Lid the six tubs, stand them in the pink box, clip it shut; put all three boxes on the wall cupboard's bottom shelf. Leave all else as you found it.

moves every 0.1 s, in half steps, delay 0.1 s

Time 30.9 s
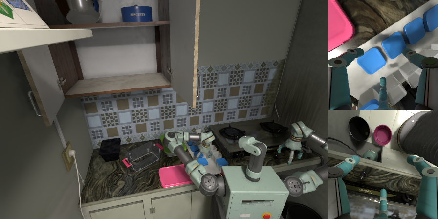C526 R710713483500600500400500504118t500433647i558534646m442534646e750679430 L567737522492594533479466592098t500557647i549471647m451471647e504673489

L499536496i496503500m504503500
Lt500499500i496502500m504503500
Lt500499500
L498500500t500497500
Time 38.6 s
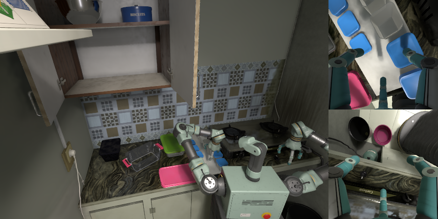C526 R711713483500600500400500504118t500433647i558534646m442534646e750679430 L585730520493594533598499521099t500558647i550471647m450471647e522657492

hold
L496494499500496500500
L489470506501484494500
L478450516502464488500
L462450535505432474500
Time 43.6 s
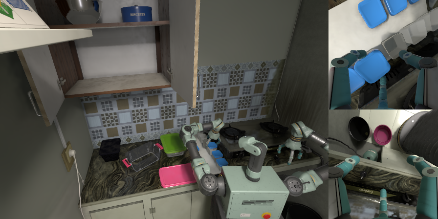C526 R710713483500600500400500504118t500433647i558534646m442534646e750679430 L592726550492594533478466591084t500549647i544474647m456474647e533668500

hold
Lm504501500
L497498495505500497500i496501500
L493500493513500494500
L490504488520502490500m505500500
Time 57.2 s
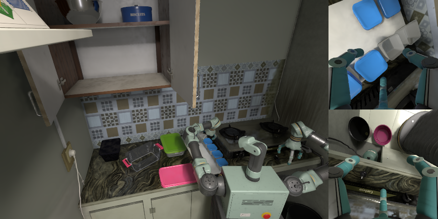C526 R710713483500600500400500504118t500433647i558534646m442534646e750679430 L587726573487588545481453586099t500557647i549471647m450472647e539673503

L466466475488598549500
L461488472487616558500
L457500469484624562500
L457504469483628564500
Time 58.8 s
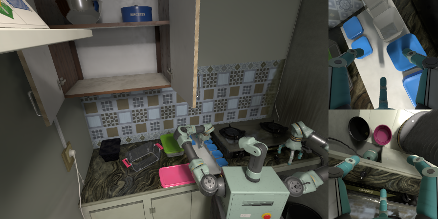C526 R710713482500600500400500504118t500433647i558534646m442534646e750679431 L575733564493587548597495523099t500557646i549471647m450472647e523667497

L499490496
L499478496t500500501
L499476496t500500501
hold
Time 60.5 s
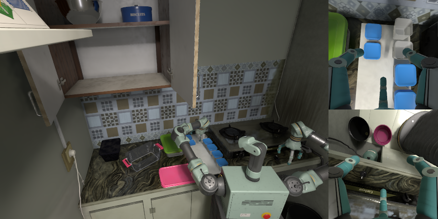C526 R710713483500600500400500504118t500433647i558534646m442534646e750679430 L565721574492584554565463567099t500558647i549471647m450472647e517667494

L438494555531398437500
L448506547525414446500
L459520535521434457500
L473526523514456470500
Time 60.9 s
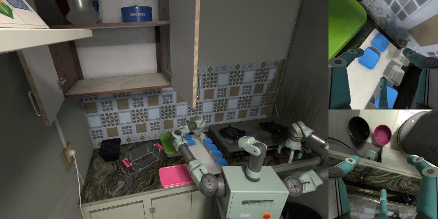C526 R710713483500600500400500504118t500433647i558534646m442534646e750679430 L556720583488578562508439579099t500558647i549471647m450472647e514673495

L483522513510470482500
L491512506
hold
hold
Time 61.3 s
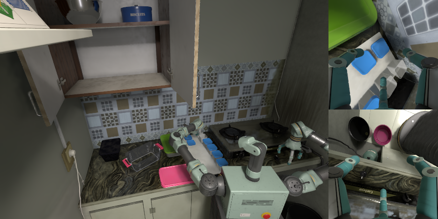C526 R710713483500600500400500504118t500433647i558534646m442534646e750679430 L553724586485576564484434574099t500558647i549471647m450472647e514678496

hold
hold
L498532498
L498564498
L498596498
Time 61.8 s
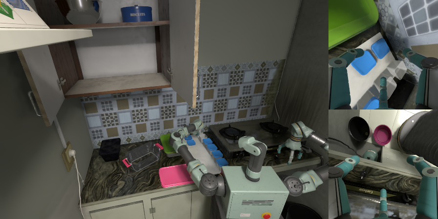C526 R710713483500600500400500504118t500433647i558534646m442534646e750679430 L553725586485575564483434573099t500558647i549471647m450472647e514678496

L496602497500498498500t500496500i497502500m504502500
L496586497t500495500i496503500
L499562496m504502500
L499536496i496503500m504502500
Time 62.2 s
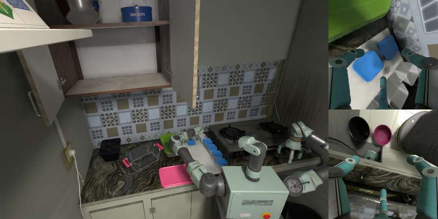C526 R710713483500600500400500504118t500433647i558534646m442534646e750679430 L553739586485576564482434573094t500555647i547472647m453473647e513687498

Lt500498500i496502500m504502500
hold
L498498498t500498500i494503500m506503500
L498486500t500482497i474514494m526514494
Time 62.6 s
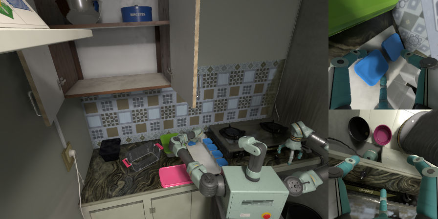C526 R710713483500600500400500504118t500433647i558534646m442534646e750679430 L553744586485575564482434573086t500552647i544475647m456475647e513690498

L498464500t500466491i457524482m543524482
L498424500t500502500i500497500m500497500e509452498
L504390499i503492501m498492501e511436494
L524384503i503488501m497488501
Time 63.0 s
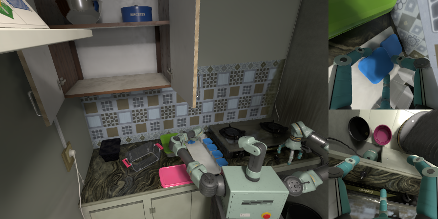C526 R710713483500600500400500504118t500433647i558534646m442534646e750679430 L553740586485576564482434573062t500529643i542488645m458487645e513687498

L551400508i500492500m500492500
L588436517i498493500m501494500
L615466527i498498500m502499500
L625486529i498501500
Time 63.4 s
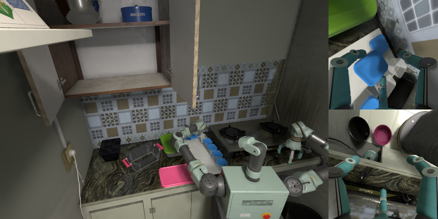C526 R710713482500600500400500504118t500433647i558534646m442534646e750679430 L559725587485575564482434573086t500549647i544473647m456473647e519678499

L619496525i498503500m502503500
L594498518i497503500
L569498511m503502500
L540498506i497502500m503502500
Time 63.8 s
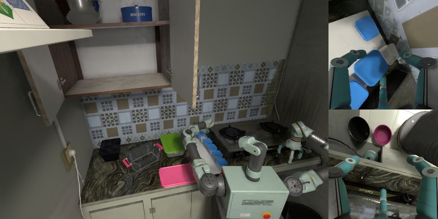C526 R711713483500600500400500504118t500433647i558534646m442534646e750679430 L577724592485576564482435574085t500549647i544474647m456474647e536678504

L518498501500502500500i497502500
Lm504502500
L500498498
Li496501500
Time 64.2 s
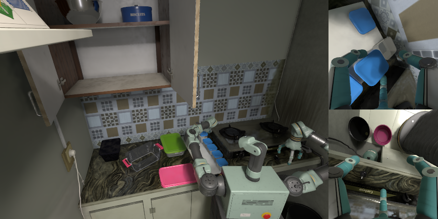C526 R710713483500600500400500504118t500433647i558534646m442534646e750679430 L582724593485576564482435574083t500549647i544476647m456476647e541678505

Lm504501500
hold
L502496492
L520490461m505500500
L541482426i495500500
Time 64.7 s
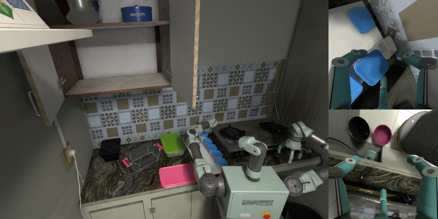C526 R710713483500600500400500504118t500433647i558534646m442534646e750679430 L582724593485576564483435574083t500549647i543476647m457476647e541678505

L554476403
L554476401
L545480417
L532486439
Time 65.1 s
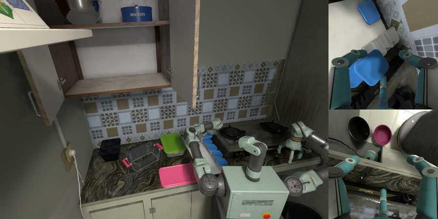C526 R711713482500600500400500504118t500433647i558534646m442534646e750679430 L590721580485575564483434573083t500549647i543475647m457476647e540673503

L518492463i494501499m505501499
L508494481
Lm506501499
hold
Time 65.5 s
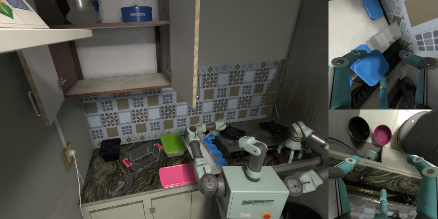C526 R710713483500600500400500504118t500433647i558534646m442534646e750679430 L594720574485576564483434574083t500549647i543476646m457476646e541670503

hold
Lm506500500
L493498503502500498500
L469506533507498493500
L442518566516496489500i494500500m507501500
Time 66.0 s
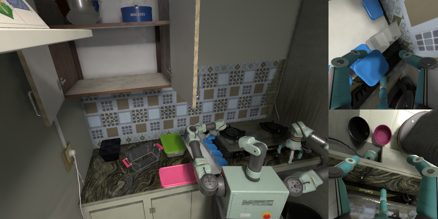C526 R711713483500600500400500504118t500433647i558534646m442534646e750679430 L594720574485575564483434573083t500549647i543476646m457475646e541670503

L422532587522496484500
L420540586526496483500
L439540561521498486500i493501500
L465534534
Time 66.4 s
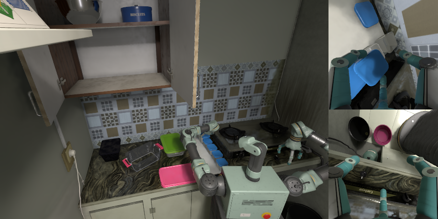C526 R710713483500600500400500504118t500433647i558534646m442534646e750679430 L584724587489569571476429566083t500549647i543475647m457475647e534677503

L486520511
L496510501
L502502502
L503500507
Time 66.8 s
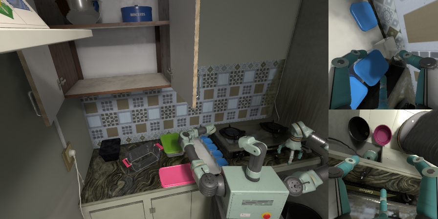C526 R711713483500600500400500504118t500433647i558534646m442534646e750679430 L581728590491567574474427563083t500549647i543475647m457475647e530683504

L504500509i492501500m507502499
L504500509
L504502509493500505500i492502499
L504506509484500509500
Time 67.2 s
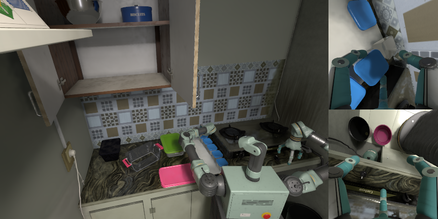C526 R710713483500600500400500504118t500433647i558534646m442534646e750679430 L582728591491567574474427563083t500549647i543475647m457476646e531684504

L506510509477500514500
L506512509475500515500t500504500i496499500m504499500
L505510505t500508500i501496500m499496500
L502506502489500506500i502495500m498495500
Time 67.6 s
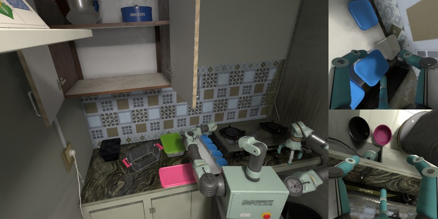C526 R711713483500600500400500504118t500433647i558534646m442534646e750679430 L583730593486574566479432571085t500551647i543475647m456475646e538683505

Li503495500m497495500
Lt500502500i504496500m497496500
Li504499500m496499500
Li504501500m497501500
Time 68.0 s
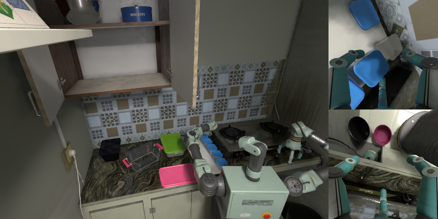C526 R710713483500600500400500504118t500433647i558534646m442534646e750679430 L583731593485576563480435573096t500557647i547470647m453470647e541683506

Lm497501500
hold
Lm499500500
L496496497
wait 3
L498454498
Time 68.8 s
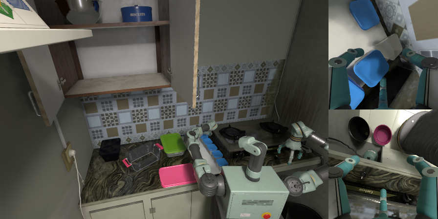C526 R710713483500600500400500504118t500433647i558534646m442534646e750679430 L583731593485576564480435573099t500557647i550472647m450471647e541683506

L497416495499504504500
L488404489495526524500
L479426482489554547500
L466460475482582570500
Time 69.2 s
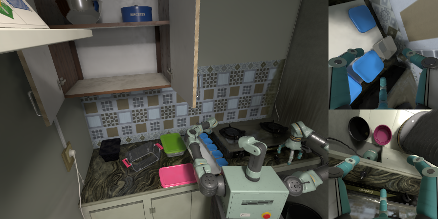C526 R711713483500600500400500504118t500433647i558534646m442534646e750679430 L582721593485576564487435575099t500557647i550472647m450471647e541675504

L461486472479598586500
L457500471478608593500
L455506469475612597500
L456508467475614599500
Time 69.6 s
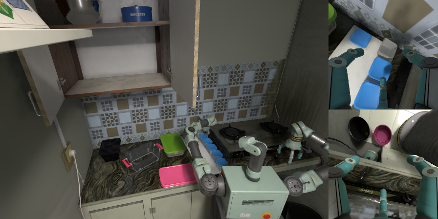C526 R710713483500600500400500504118t500433647i558534646m442534646e750679430 L578718590484576563542447574099t500557647i550472647m450471647e537670502

L457516469475610595500
L468548475482586572500
L477578483487556546500
L488588489493528523500
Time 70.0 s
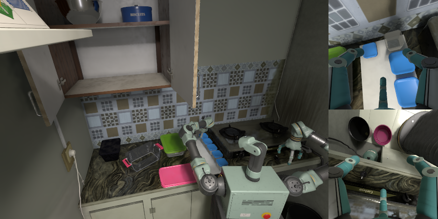C526 R710713483500600500400500504118t500433647i558534646m442534646e750679430 L572721585483575564592489538099t500557647i550472647m450471647e532666499

L493576495
L496556497
L499542496
L497536495
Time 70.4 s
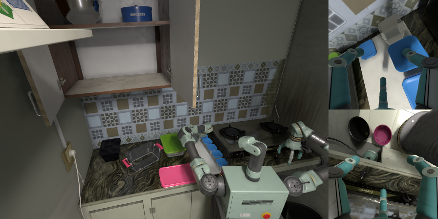C526 R710713483500600500400500504118t500433647i558534646m442534646e750679430 L571732585483575564596499527099t500557646i550472647m450471647e530670500

hold
L498520498
L498506498
L498490498
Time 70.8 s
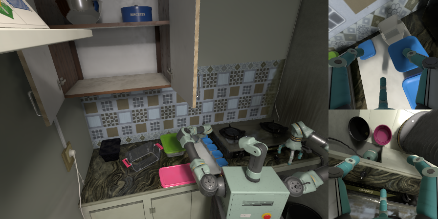C526 R710713482500600500400500504118t500433647i558534646m442534646e750679431 L570733584485574566596496527099t500558646i550472647m450471647e528672500

L499478496
L499476496
hold
hold
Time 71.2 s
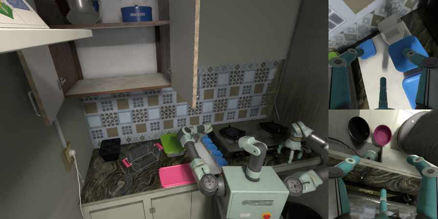C526 R711713483500600499400500504118t500433647i558534646m442534646e750679431 L570732584484575563596499526099t500558647i550472647m450471647e529670500

hold
hold
hold
L494462501500498498500
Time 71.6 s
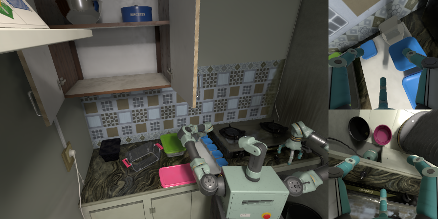C526 R710713483500600500400500504118t500433647i558534646m442534646e750679430 L571730584483575563596500527099t500558647i550472647m450471647e530669500

L489432506504492491500
L473422521514470468500
L456440536525446444500
L443466550533428423500
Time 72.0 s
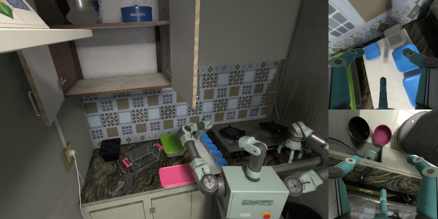C526 R711713483500600500400500504118t500433647i558534646m442534646e750679430 L569722586484574565594492533099t500558647i550472647m450471647e529666499

L436482559537418414500
L433488560538416410500
L433490560540414408500
L433490560540414408500
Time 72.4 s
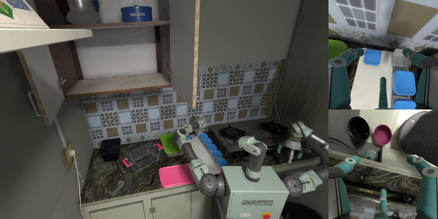C526 R710713483500600500400500504118t500433647i558534646m442534646e750679430 L559719596486567573553443562099t500558647i550472647m450471647e521675499

L436492559540416410500
L446510548533430427500
L459528535525448446500
L474536519515468466500
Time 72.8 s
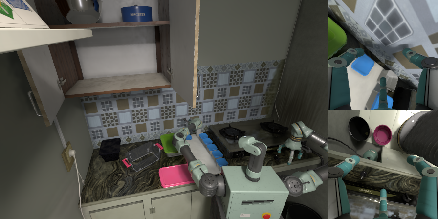C526 R710713483500600500400500504118t500433647i558534646m442534646e750679430 L551718604483560578504421561099t500558647i550472647m450471647e519682500

L484530511510480480500
L491518504506490489500
hold
hold
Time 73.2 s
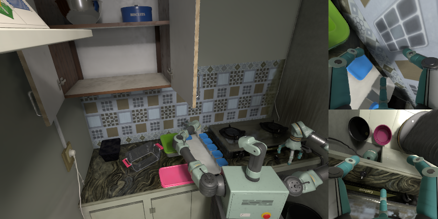C526 R710713483500600500400500504118t500433647i558534646m442534646e750679430 L548723606481558580487418556099t500558647i550472647m450471647e519688501

hold
hold
L498530498
L498562498
L498594498e507550507
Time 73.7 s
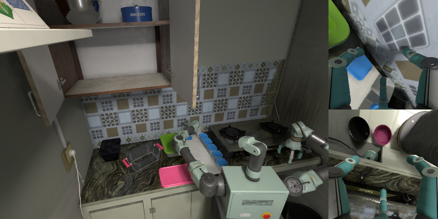C526 R710713483500600500400500504118t500433647i558534646m442534646e750679430 L548724606481557580487418556099t500558647i550472647m450471647e519688501

L498602498t500496500i496502500m504502500
L498586498t500495500m504503500
L499562496i496502500m504503500
L499534496i496502500m504503500
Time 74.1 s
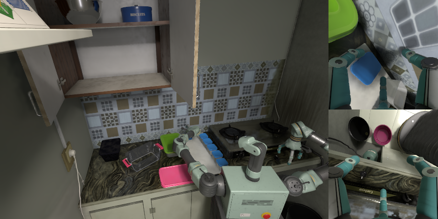C526 R710713483500600500400500504118t500433647i558534646m442534646e750679430 L548738607481557580487418556093t500555647i547473647m453472647e519696502

L499518496t500498500i496502500m504502500
hold
L498498498t500496500i499500500m501500500
L498482498t500490499i487507498m513507498
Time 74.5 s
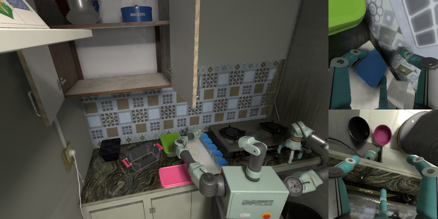C526 R710713483500600500400500504118t500433647i558534646m442534646e750679430 L548743606481557580487418556086t500552647i544475647m456475647e519699502

L498462498t500478496i471516492m529516492
L498422498t500501500i499500500m501499500
L503390496
L525386497i501494501m498494501
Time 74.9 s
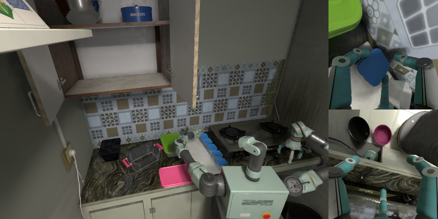C526 R710713483500600500400500504118t500433647i558534646m442534646e750679430 L548737606481557580487418556075t500541646i543480646m457480646e519694501

L556400497i499495500m501496500
L595436496m502497500
L621466495i498497500e594462520
L630488493e606470523
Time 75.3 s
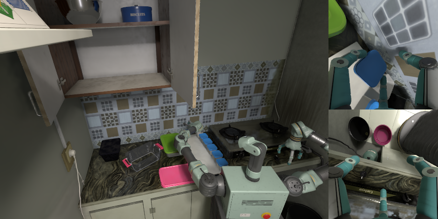C526 R710713482500600500400500504118t500433647i558534646m442534646e750679430 L554724606481557580487418556085t500549646i544474647m456474647e524688502

L624494494500502500500i497500500m502500500
L597498493i497501500m503501500
L570498495
L540498496i497502500m503502500
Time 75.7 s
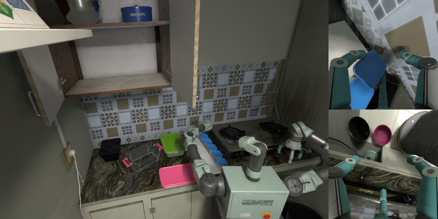C526 R711713483500600500400500504118t500433647i558534646m442534646e750679430 L574722606481557580487418556085t500549646i544473647m456473647e538683506

hold
Li496503500m504502500
hold
Lm504502500
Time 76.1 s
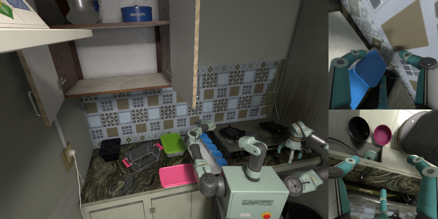C526 R710713483500600500400500504118t500433647i558534646m442534646e750679430 L579723606482557580487418556084t500549646i544474647m456474647e542683506

Li495502500
L496498499502500498500e508496502
L492496509509498496500e502500498
L484496519518498491500m505501500e496502499
